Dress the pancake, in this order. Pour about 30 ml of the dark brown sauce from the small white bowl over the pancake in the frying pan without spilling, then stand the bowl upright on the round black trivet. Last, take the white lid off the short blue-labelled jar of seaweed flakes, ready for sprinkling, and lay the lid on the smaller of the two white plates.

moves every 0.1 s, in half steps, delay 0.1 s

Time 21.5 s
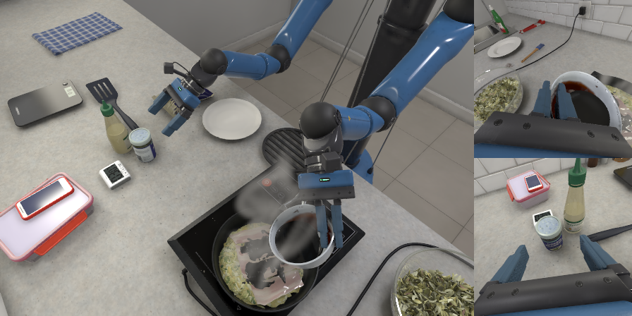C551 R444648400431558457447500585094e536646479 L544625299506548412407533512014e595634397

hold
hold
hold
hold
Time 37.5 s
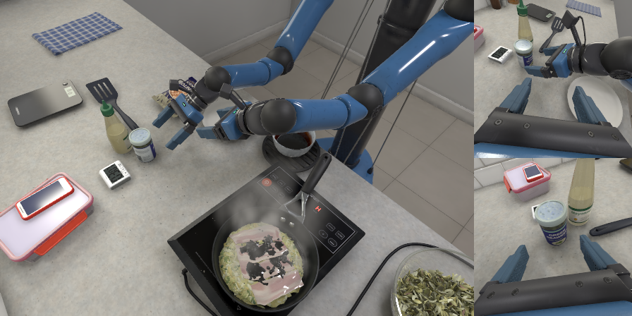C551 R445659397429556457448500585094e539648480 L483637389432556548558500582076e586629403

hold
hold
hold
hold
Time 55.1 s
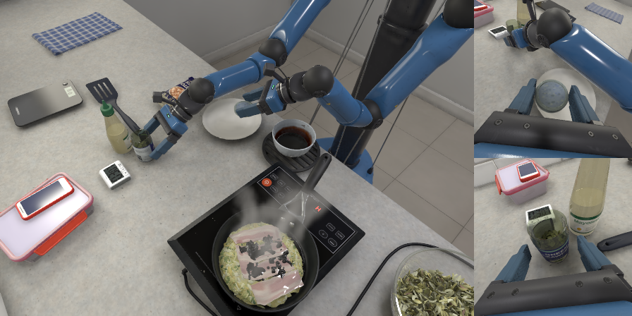C551 R436664394429556457448500585085e533641477 L504645416420556522526500597060e608662428

R543466547500504500500 L489542559499482501500
R524470562500508500500 L483546553499484501500
R500472578500512500500 L478548544500488500500
R481474593500514500500 L474552531500492500500
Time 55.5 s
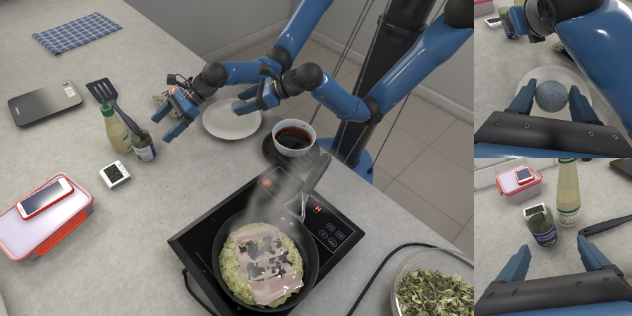C551 R442657408427556461453500588085e538651484 L500655428418556512515500599060e613667437

R467478600500516500500 L474552519
R466480596500516500500 L478548509501498501500
R469482585500516500500 L484544503
R477486561501512501500 L493534501500500500500
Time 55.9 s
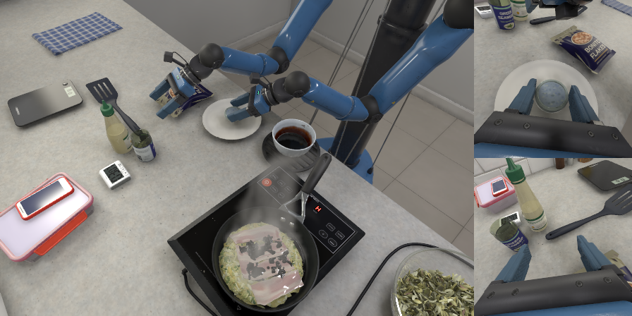C551 R435653428423556469463501593085e537655492 L495666430417555510512500599060e614668439

R485490538501508501500 L500524500
R495494518 L501514499
R498498507 L501506499
hold
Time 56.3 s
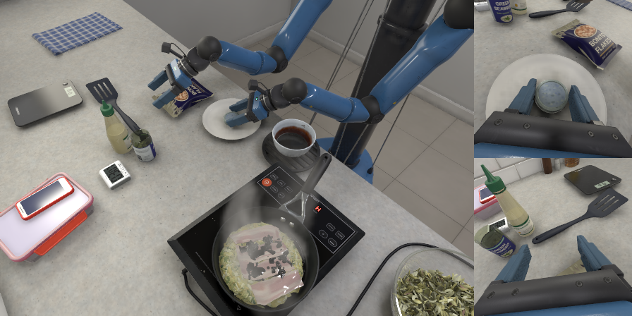C551 R434652433422555472466500594085e536655493 L495670430417555510513500599060e616668439

hold
hold
hold
L500498500500500500518
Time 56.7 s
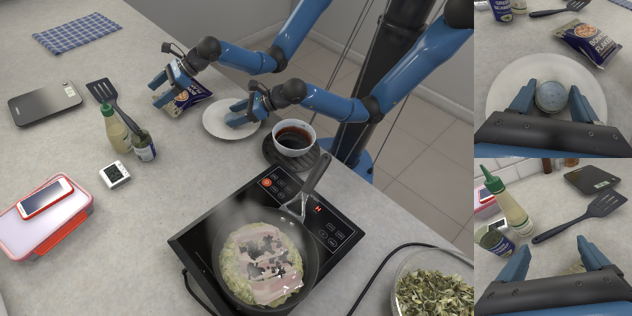C551 R433652433422555472466500594085e536655493 L495670430417556510513500599060e616668439

hold
hold
hold
hold
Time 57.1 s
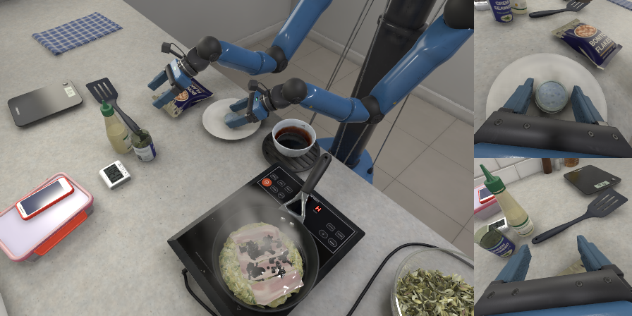C551 R433652433422555472466500594085e536655493 L495670430418556510513500599078e615668439

L500500500
L501498501
L503492500
L507480499
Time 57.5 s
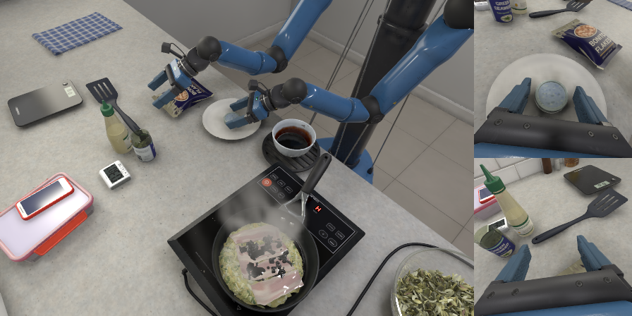C551 R433652433422555472466500594085e536655493 L495669430418556510513500599078e615668439

L514466498
L526452498
L537442496
L541440495
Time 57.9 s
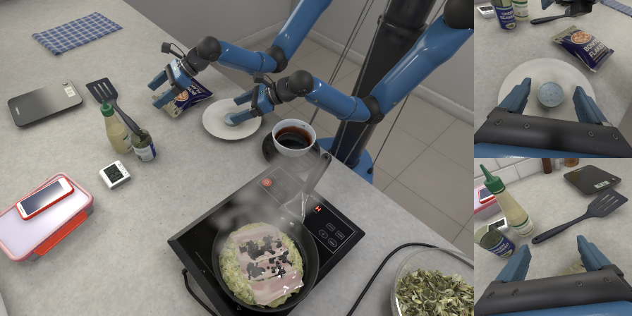C551 R433652433422555472466500594085e536655493 L501659429417555510512500599078e616668438

L541444495
L534454496
L523470498
R500500500 L513484499
